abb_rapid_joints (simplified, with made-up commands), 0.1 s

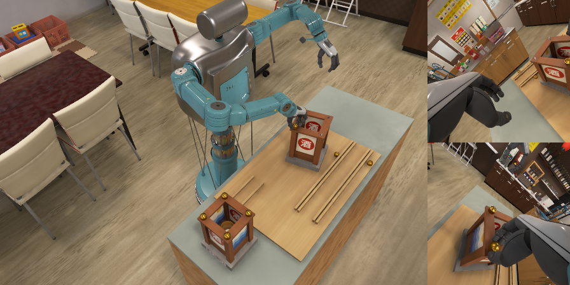R joints 100 23 -103 97 95 -42 -2, 460 23 1055, 0 0 -100, 28 96 0, 22, tips 15 29 124, 24 65 126, 6 65 125. L joints 109 90 -89 131 76 -73 44, 401 361 1154, 0 -1 -100, -100 0 0, 35, tips 15 -22 124, 24 -72 125, 6 -71 125. Torso joints 380. Base. Camera 986 -939 2101, -52 45 -73, 73 68 -10
T_ROB_R: MoveAbsJ [100.2,23.3,-103.1,96.6,95.2,-41.6,-2.1], v10, fine, tool0;
T_ROB_R: g_MoveTo 21.5;
T_ROB_R: Set_thumb [15.4,28.6,124.2];
T_ROB_R: Set_index [23.8,64.9,125.5];
T_ROB_R: Set_middle [6.1,65.3,125.0];
T_ROB_L: MoveAbsJ [108.7,89.6,-89.0,131.2,75.6,-73.4,43.8], v10, fine, tool0;
T_ROB_L: g_MoveTo 34.7;
T_ROB_L: Set_thumb [15.5,-21.7,124.2];
T_ROB_L: Set_index [23.8,-71.7,124.8];
T_ROB_L: Set_middle [6.3,-71.2,124.9];
Set_torso [380.0];
Set_base [0.0,0.0,0.0];

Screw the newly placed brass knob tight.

T_ROB_R: MoveAbsJ [102.1,23.0,-105.5,97.7,93.6,-39.7,2.9], v100, fine, tool0;
T_ROB_R: g_MoveTo 4.2;
T_ROB_R: Set_thumb [16.3,40.6,121.3];
T_ROB_R: Set_index [22.8,59.9,123.5];
T_ROB_R: Set_middle [6.1,61.3,123.0];
T_ROB_L: MoveAbsJ [108.7,89.7,-88.9,131.2,75.7,-73.4,43.7], v10, fine, tool0;
T_ROB_L: g_MoveTo 34.6;
T_ROB_L: Set_thumb [15.5,-21.1,124.1];
T_ROB_L: Set_index [23.8,-71.6,124.8];
T_ROB_L: Set_middle [6.3,-71.6,125.0];
Set_base [0.0,-0.1,0.0];
